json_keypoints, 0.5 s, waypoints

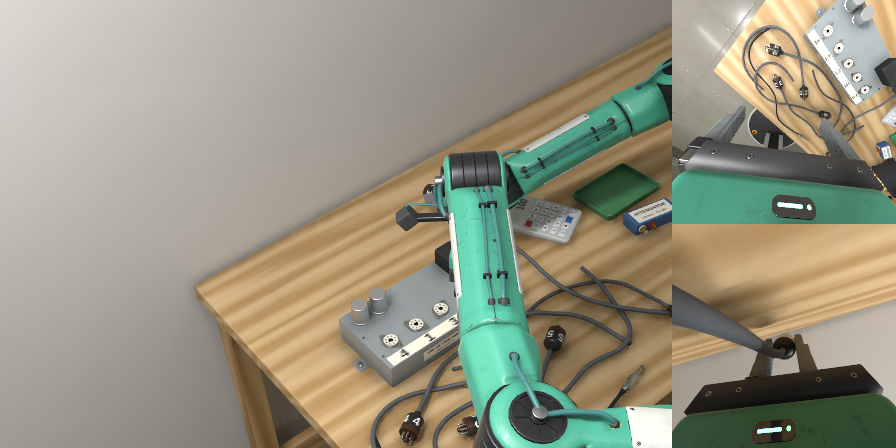R 749 -467 54, 66 -47 -59, 64 76 12, 31. L 578 16 294, 0 0 -100, 0 -100 0, 110. Camera 392 940 1262, 29 -70 -66, -95 -30 -10
{"right": {"points": [669.9, -410.0, 124.2, 732.6, -485.8, 51.0, 765.3, -447.5, 56.8]}, "left": {"points": [577.9, 15.7, 413.8, 577.7, -49.0, 293.7, 577.7, 81.0, 294.0]}}

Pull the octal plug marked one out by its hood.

{"right": {"points": [670.5, -413.1, 85.0, 743.7, -485.2, 22.2, 756.4, -469.5, 22.1]}, "left": {"points": [577.9, 16.0, 413.9, 577.8, -48.8, 293.8, 577.7, 81.2, 294.0]}}
